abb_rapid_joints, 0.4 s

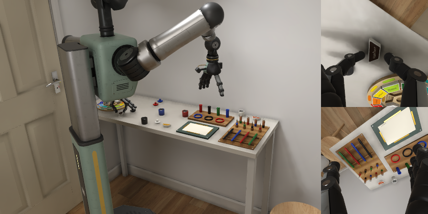R joints 125 28 -124 105 -66 25 74, 522 -155 275, 0 0 -100, 0 100 0, 126, tips 0 -75 145, 23 74 147, 0 74 147, -23 74 147. L joints 87 106 -126 133 -57 -24 72, 220 431 36, 4 -2 -100, -80 60 -4, 34, tips 0 27 145, 23 -103 129, 0 -25 146, -23 -100 132. Torso joints 764. Base. Camera -399 -1347 797, 43 82 -38, 88 -48 -6
T_ROB_R: MoveAbsJ [124.8,27.7,-123.8,105.5,-66.1,24.8,74.0], vmax, fine, tool0;
T_ROB_R: g_MoveTo 126.1;
T_ROB_R: Set_thumb [0.0,-75.3,145.1];
T_ROB_R: Set_index [23.0,73.7,146.7];
T_ROB_R: Set_middle [0.0,73.7,146.7];
T_ROB_R: Set_ring [-23.0,73.7,146.7];
T_ROB_L: MoveAbsJ [87.1,105.5,-125.6,132.6,-56.5,-23.9,72.2], vmax, fine, tool0;
T_ROB_L: g_MoveTo 34.2;
T_ROB_L: Set_thumb [0.0,26.9,145.0];
T_ROB_L: Set_index [23.0,-102.6,128.9];
T_ROB_L: Set_middle [0.0,-25.0,146.4];
T_ROB_L: Set_ring [-23.0,-99.8,131.7];
Set_torso [764.4];
Set_base [0.0,0.0,0.0];

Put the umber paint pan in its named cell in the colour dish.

T_ROB_R: MoveAbsJ [124.9,27.8,-123.8,105.6,-66.1,24.9,74.0], vmax, fine, tool0;
T_ROB_R: Set_index [23.0,73.6,146.8];
T_ROB_R: Set_middle [0.0,73.6,146.8];
T_ROB_R: Set_ring [-23.0,73.6,146.8];
T_ROB_L: MoveAbsJ [81.8,102.8,-124.6,131.1,-51.4,-24.6,71.6], vmax, fine, tool0;
T_ROB_L: g_MoveTo 19.5;
T_ROB_L: Set_thumb [0.0,19.1,145.0];
T_ROB_L: Set_index [23.0,-102.7,128.8];
T_ROB_L: Set_middle [0.0,-17.0,146.4];
T_ROB_L: Set_ring [-23.0,-102.5,129.3];
Set_torso [763.5];
